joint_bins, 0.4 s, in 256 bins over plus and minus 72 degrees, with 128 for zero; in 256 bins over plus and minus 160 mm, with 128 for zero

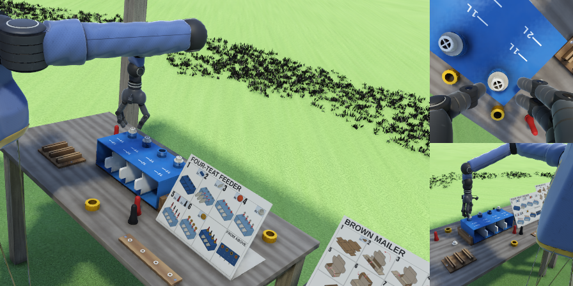R joints 96 40 -115 99 -68 0 48, 770 -255 213, 1 0 -100, -19 98 0, 50, tips 0 -37 177, 15 35 178, -15 35 178. Torso joints 882. Base. Camera -1003 -1114 1093, 88 22 -43, 31 -94 14

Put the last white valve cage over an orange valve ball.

126 116 130 124 128 128 136 87 128 128 128 128 128 128 128 128 128 133 128 128 128
